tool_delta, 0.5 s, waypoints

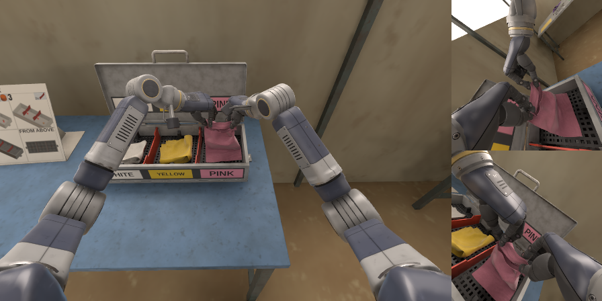R 19 415 542, -21 96 20, -33 -26 91, 0, tips 15 36 125, 24 50 126, 2 47 125, -10 43 56, -22 42 51. L -59 413 542, 16 94 31, -89 27 -36, 0, tips 13 -40 126, 25 -49 125, 8 -54 126, -10 -43 56, -22 -42 51. Base. Head 0 45. Camera 616, 0 71 70, 100 0 0

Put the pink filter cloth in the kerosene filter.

R468544573498499500500t502524491i496487495m503491495r500500500l501500500 L460498577499497500501t504478491i496509496m498511495r500500500l500500500 B500500500
